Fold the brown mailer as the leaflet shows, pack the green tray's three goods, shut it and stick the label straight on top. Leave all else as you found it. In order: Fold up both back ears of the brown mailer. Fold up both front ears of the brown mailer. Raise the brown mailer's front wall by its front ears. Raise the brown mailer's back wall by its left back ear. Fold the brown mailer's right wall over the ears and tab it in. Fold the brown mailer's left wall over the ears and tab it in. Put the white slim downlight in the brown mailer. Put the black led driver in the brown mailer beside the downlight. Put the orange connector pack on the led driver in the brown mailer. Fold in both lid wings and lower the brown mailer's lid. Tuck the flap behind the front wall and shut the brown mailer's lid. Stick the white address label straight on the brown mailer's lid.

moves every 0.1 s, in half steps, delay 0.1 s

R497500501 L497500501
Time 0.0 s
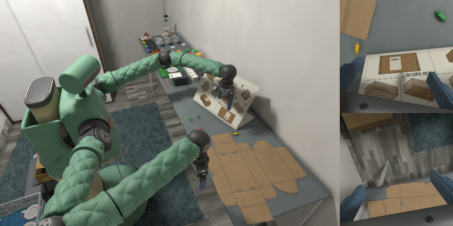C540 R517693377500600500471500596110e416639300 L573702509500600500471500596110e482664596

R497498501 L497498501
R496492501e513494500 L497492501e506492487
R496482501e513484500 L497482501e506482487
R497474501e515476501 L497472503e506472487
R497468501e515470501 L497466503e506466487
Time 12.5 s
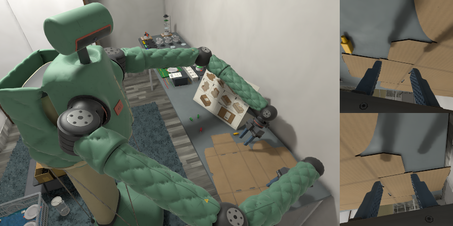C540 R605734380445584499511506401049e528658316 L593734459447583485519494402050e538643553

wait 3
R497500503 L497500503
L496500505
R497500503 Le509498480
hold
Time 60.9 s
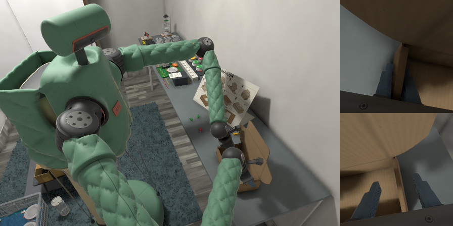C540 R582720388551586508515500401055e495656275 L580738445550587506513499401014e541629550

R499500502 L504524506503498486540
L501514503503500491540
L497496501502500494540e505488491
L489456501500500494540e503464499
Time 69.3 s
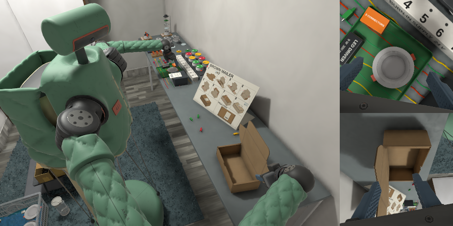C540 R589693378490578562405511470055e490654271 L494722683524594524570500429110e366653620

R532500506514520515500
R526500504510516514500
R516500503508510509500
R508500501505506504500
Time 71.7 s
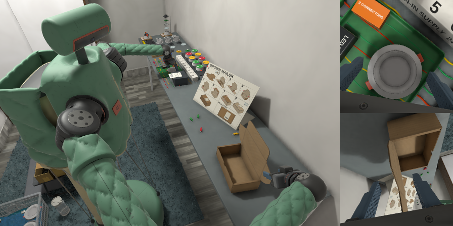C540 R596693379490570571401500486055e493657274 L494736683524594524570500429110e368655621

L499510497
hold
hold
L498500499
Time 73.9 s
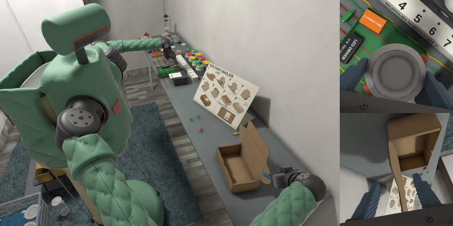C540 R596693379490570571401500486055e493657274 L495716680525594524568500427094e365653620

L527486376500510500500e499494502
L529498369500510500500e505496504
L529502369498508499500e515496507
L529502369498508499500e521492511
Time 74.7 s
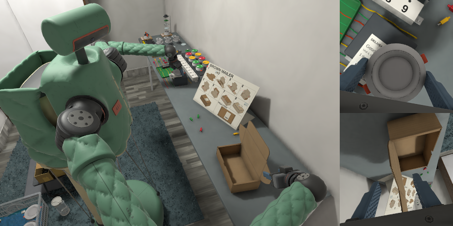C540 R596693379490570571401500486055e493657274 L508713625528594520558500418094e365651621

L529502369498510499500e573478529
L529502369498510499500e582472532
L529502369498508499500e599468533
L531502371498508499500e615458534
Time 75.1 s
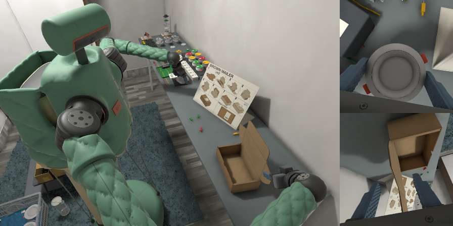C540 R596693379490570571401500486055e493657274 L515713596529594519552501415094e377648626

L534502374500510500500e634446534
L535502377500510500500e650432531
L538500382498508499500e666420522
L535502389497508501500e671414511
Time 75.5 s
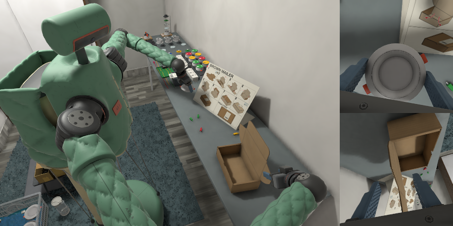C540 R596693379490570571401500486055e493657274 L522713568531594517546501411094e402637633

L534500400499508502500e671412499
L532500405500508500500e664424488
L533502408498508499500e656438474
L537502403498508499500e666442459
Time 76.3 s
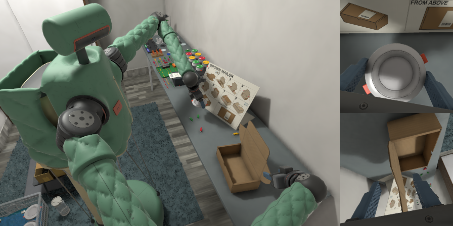C540 R596693379490569571401500486055e493657273 L540713523532594513536501407094e470610622

L546500382498510499500e644470405
L546500381498508499500e639474393
L546500376500510500500e631486388
L545500380500510500500e613492390
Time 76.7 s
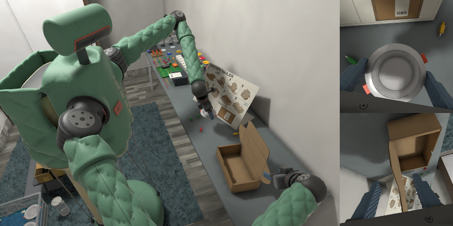C540 R596693378490569571401500486055e493657273 L550713497532594511530501405094e502604602

L545502378498508499500e605494383
L545502380498508499500e594494384
L540504376498508499500e587500379
L535504377499508497500
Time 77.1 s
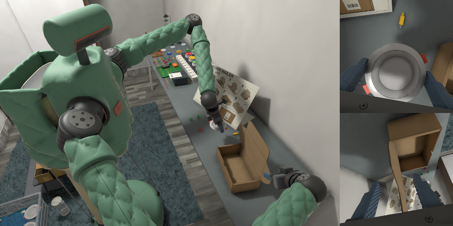C540 R596693378490569571401500486055e493657273 L560714469532594509523501403094e524603578

L534504374501508498500
L532504374500506500500
L531504371498506499500e556512371
L529506375498506499500e548514377
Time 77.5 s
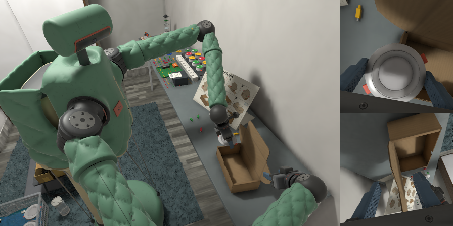C540 R596693378490569571401500486055e493657273 L568715441533594507519501402094e539606553

L529506377e541518379
L524504390498504499500e531518390
L520504410499506497500e522516404
L513502437
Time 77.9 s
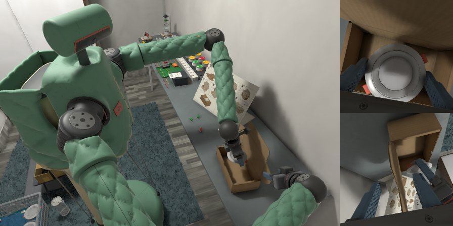C540 R596693378490569571401500486055e493656273 L574716416533594506515501401094e548608528

L509500461
L504500480
hold
hold
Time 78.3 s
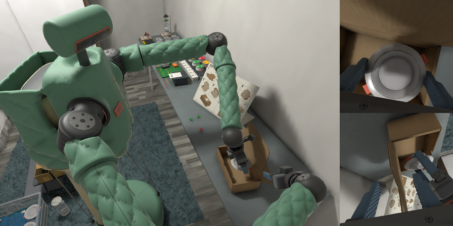C540 R596693379490569571401500486055e493657273 L576716407534594505514500401094e549610519

hold
hold
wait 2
L498500506
hold
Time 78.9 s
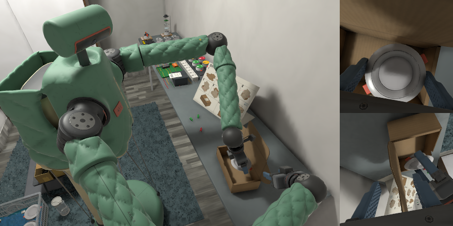C540 R596693378490569571401500486055e493657273 L576716407534594505514500401094e549610519

hold
hold
L499514502
L499530502
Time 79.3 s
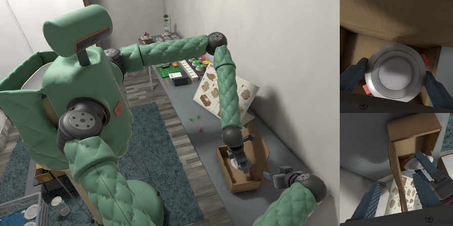C540 R596693379490569571401500486055e493657273 L576716408534594505514500401094e549610519

L501554503
L501570503500502500500
Re511502510 L501576503e504550474
Re509502510 L501568503e504544476
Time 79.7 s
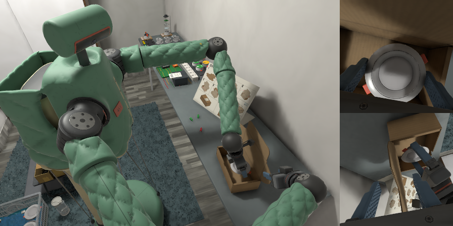C540 R596693379490569571401500486055e493657273 L577727408534594505514500401094e550617518

L499550504e503532480
L497532503e501528484
L499514502e502516488
Re511506510 L497508501
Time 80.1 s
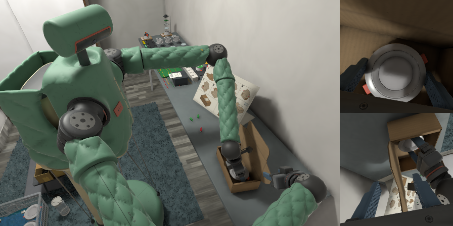C540 R596693379490569571401500486055e493656273 L577738408534594505513500401094e550624515

L495506503
hold
hold
hold
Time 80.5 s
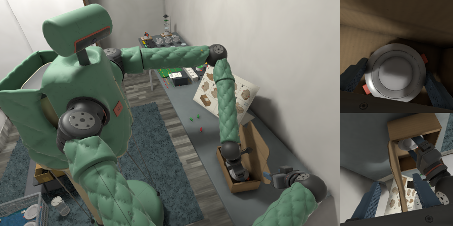C540 R596693379490569571401500486055e493656273 L577739408534594505513500401094e550624515

L497502501500500500511
hold
hold
hold
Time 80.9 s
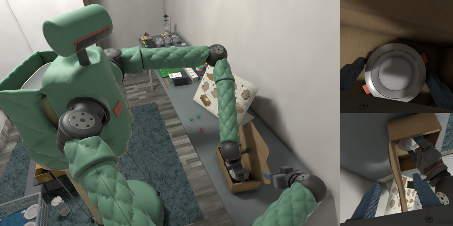C540 R596693379490569571401500486055e493657273 L577739408534594505513500401105e550624515

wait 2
L495484503
L493466502
L489440501
L484420503500498500500
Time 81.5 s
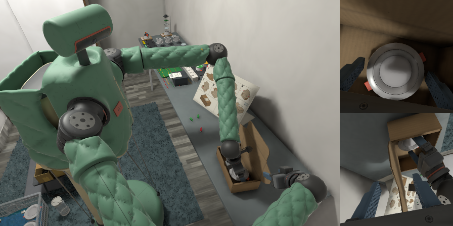C540 R596693379490569571401500486055e493656273 L577736408534594505513500401105e550622516

L478414522499496502500
L476428551499492502500
L473458586499486502500e484466566
L471486617499480504500e478482585
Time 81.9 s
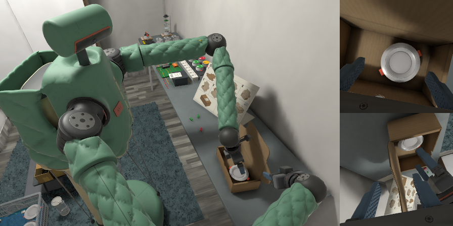C540 R596693378490569571401500486055e493656273 L573718413533594505516500401105e549611524

L470498633499478504500e470492602
L471500631499478504500e466496602
L470500633500478506500e459498604
L471498630500478506500e454494607
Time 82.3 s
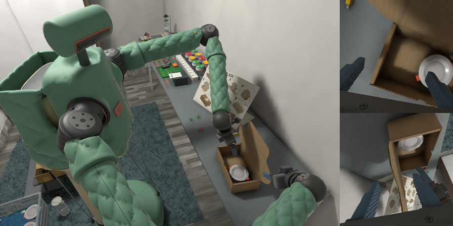C540 R596693379490569571401500486055e493657273 L567716439530595509531499405105e542608547

L469500631499478504500e446498604
L466500628499478504500e440496602
L460502630499476504500e432502602
L459500628499476504500e426500600
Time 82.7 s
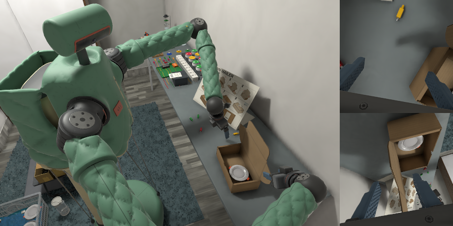C540 R596693379490569571401500486055e493657273 L560716467525596512546499411105e529607572

L455502626497476503500e418500599
L454500626497476503500
L452502625497476503500
L452502625497476503500
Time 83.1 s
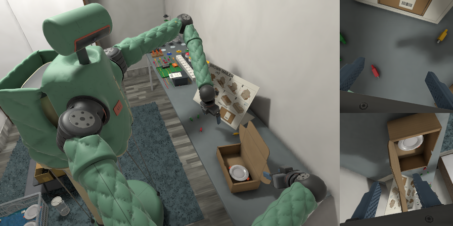C540 R596693379490569571401500486055e493656273 L551715494520597514561499421105e509608596

L452500625499476504500e388508583
L454500626499474504500e382508576
L454500624497474503500e373516571
L454500624497476503500e367524563
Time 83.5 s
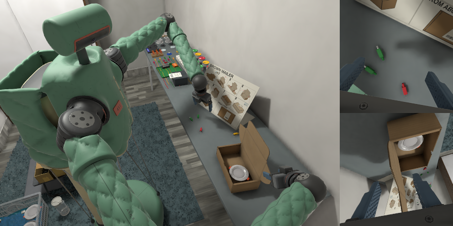C540 R596693379490569571401500486055e493657273 L541715521515598515575499434105e482611617

L452502623497476503500e366526552
L452504625497476503500
L455502622497476503500
L454502624497476503500
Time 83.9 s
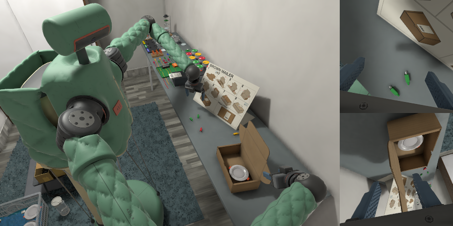C540 R596693379490569571401500486055e493657273 L531715548510598514586499449105e448618630

L453502621497478503500
L452502625497478503500
L454502626497478501500
L455502622497478501500
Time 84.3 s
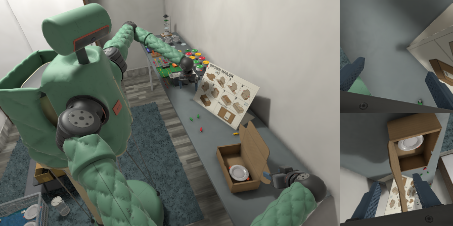C540 R596693379490569571401500486055e493657274 L521715575505599512593500464105e415628634

L455502620497480501500e411528489
L455502622497480501500e416528487
L454502624498480499500e427522484
L454502619498482499500e440516484
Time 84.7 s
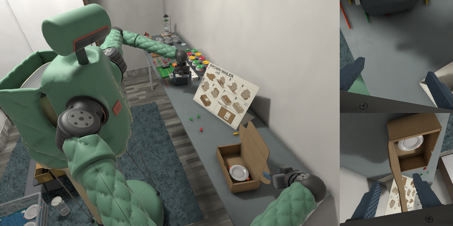C540 R596693379490569571401500486055e493657274 L511715601503599510598500480105e391635631

L453504621498482499500e448516485
L455504622497480501500e462516487
L455502622497480501500e470508490
L455500622498482499500e473504491
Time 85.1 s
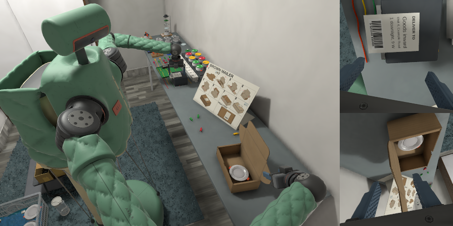C540 R596693379490570571401500486055e493657274 L502715628501600508600499494105e376639627

L454502619496482499500e484508492
L452502623497480501500e493508496
L455502622497480501500e502502501
L455504620498482499500e506502502
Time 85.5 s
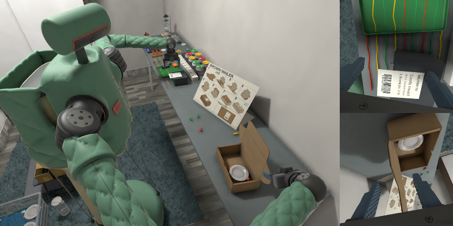C540 R596693379490570571401500486055e493657274 L492715655500600505600500509105e370641624

L458506619498482499500e515502505
L460508624498480499500e530494512
L467518618498482499500e539494515
L472524615498482499500e547496516
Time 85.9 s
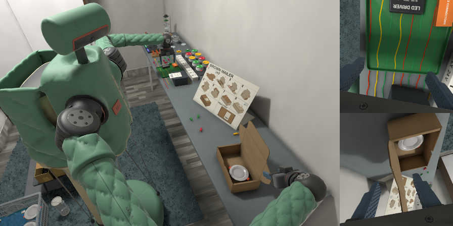C540 R596693379490570571401500486055e493657274 L483717681500600502597500522105e371642625

L481522595498486499500e551492517
L485520575500488500500e549492517
L490514549502492501500
L493506527
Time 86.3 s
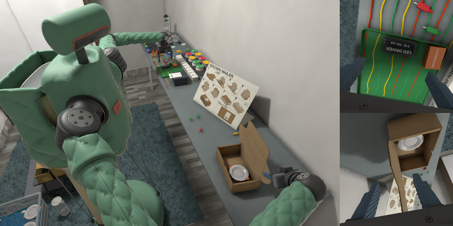C540 R596693379490570571401500486055e493657274 L478722702500600500594500533105e379641628

L496502511
hold
L499500497500498500500
hold
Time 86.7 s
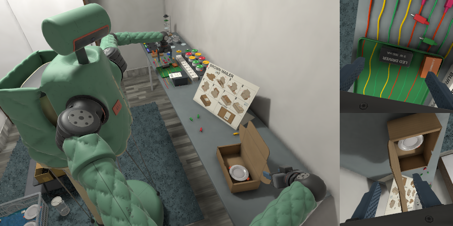C540 R596693379490570571401500486055e493657274 L477722706500600500594500535105e381641628

hold
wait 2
L499498497
L499498496
hold
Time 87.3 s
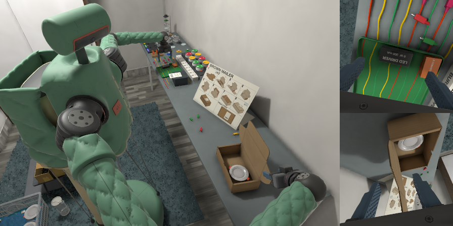C540 R596693379490570571401500486055e493657274 L477722706500600500593500536105e381641628

hold
L497500497
hold
L499504497500500500488
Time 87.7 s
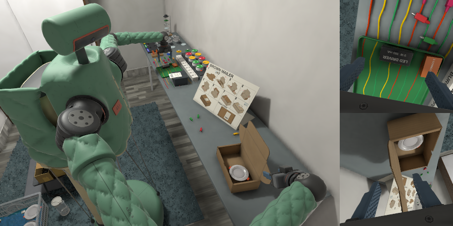C540 R596693379490570571401500486055e493657274 L477722706500600500593500536105e381641628

L499514497
L499530497
L497550497
L497558497e518506502
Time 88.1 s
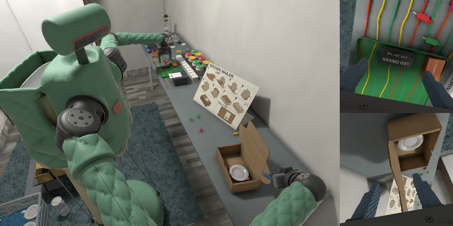C540 R596693379490570571401500486055e493657274 L477727705500600500593500535093e382641628

L496550499
L498542499
L499534497
L499526497
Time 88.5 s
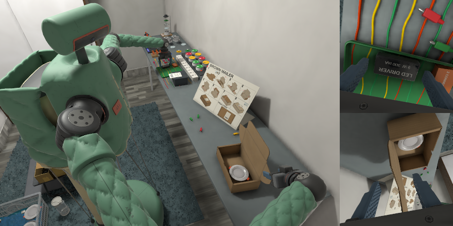C540 R596693379490570571401500486055e493657274 L477738705499600500593501535093e385642629

L498516499
L496510499
hold
hold
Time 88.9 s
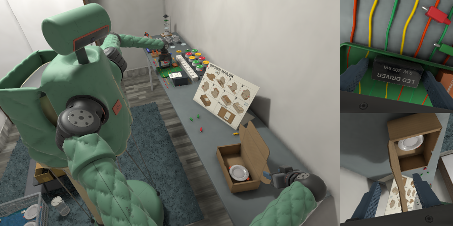C540 R596693379490570571401500486055e493657274 L477742705499600500593501536093e387642629

hold
L499500497501500498479
hold
hold
hold
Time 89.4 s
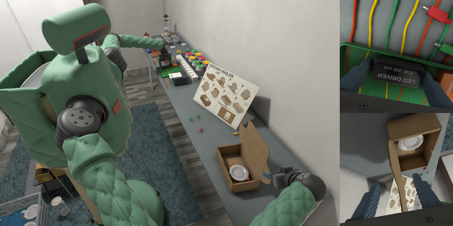C540 R596693379490570571401500486055e493657274 L477742705500600500593500536075e386642629

L498500499500500500497
hold
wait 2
L499486497
L499472497
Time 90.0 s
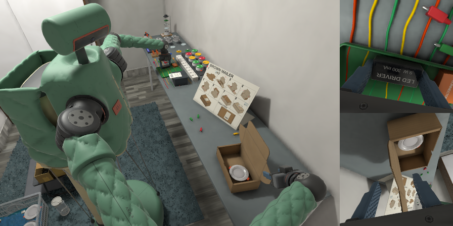C540 R596693379490570571401500486055e493657274 L477741705500600500593500536074e386642629

L498448499e492494499
L499424497e484494497
L502408488500502500500e484490499
L504408474e482488498
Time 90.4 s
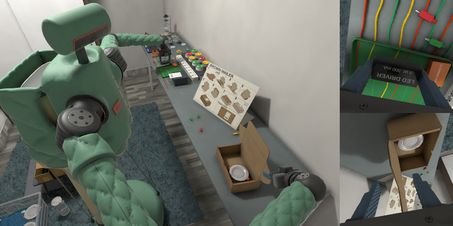C540 R596693379490570571401500486055e493657274 L477728705500600500594500535074e382642628

L517434436500502500500e475496494
L530466398500502500500e472502490
L535488377500504500500e475502492
L538498367e485498495
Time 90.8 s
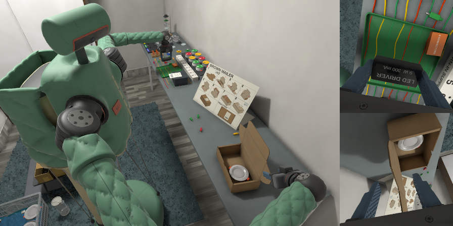C540 R596693379490570571401500486055e493657274 L482716689500600501594499534074e375642626

L538502369e494498498
L538502369498502499500e504498501
L538504369498504499500e509494505
L538502367e518492508
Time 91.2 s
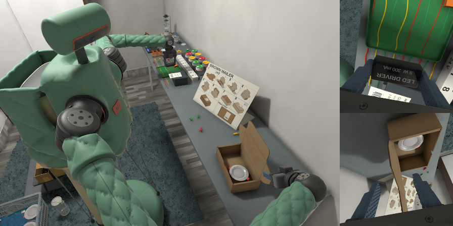C540 R596693379490570571401500486055e493657274 L490716661500600501595500532074e370642625

L536502369497502501500e524492510
L538502369e538494513
L538504367498504499500e545492515
L538504369e553486518
